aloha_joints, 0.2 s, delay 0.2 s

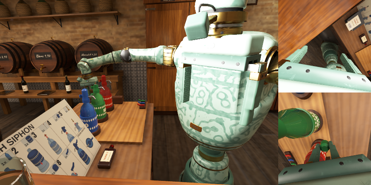R joints 98 75 -109 48 -108 102 -111, 376 -683 164, -9 8 -99, 77 -63 -11, 28. L joints 136 45 -108 104 158 -116 94, 428 221 409, 0 0 -100, 0 -100 0, 110. Torso joints 370. Base. Camera 686 374 531, -52 -79 -33, -83 56 -4
[2.374, 0.782, -1.894, 1.808, 2.760, -2.025, 1.640, 1.00, 1.704, 1.316, -1.899, 0.832, -1.891, 1.778, -1.945, 0.26, 0.370, 0.000, 0.000, 0.000]

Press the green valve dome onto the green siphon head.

[2.373, 0.783, -1.893, 1.809, 2.759, -2.024, 1.640, 1.00, 2.123, 1.412, -2.001, 1.124, -2.207, 2.098, -2.051, 0.17, 0.371, 0.000, 0.000, 0.000]
